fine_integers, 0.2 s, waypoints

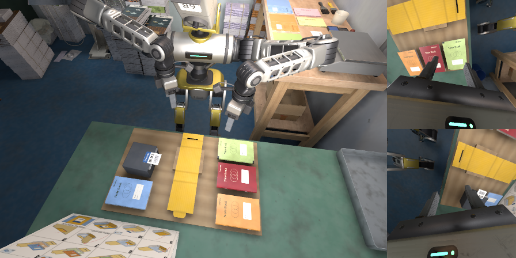R 324 -94 247, 7 5 -100, 89 44 8, 63. L 406 150 232, 7 -7 -99, -89 44 -10, 62. Base. Camera 847 43 790, -58 -5 -81, -9 100 0
32427,-9444,24651,16351,26450,1266,6276,40589,15040,23230,-16376,26491,-1576,6162,0,0,0

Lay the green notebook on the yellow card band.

33738,-6321,22460,20700,23355,1864,5726,40780,17699,21125,-20840,23386,-2062,5662,31,-8,1
